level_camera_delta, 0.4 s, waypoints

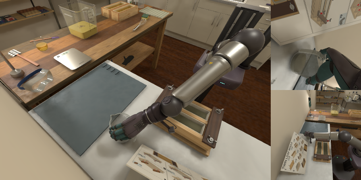R -28 540 249, -58 70 42, -57 2 -82, 84, tips 18 -3 125, 21 97 126, 3 96 126, -13 95 121, -28 91 108. Base. Camera 625, 4 76 65, 100 -5 0

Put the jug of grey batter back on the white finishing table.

R500502500500500500485t499548498i499474501m501480498r501493500l500499500 B500500500
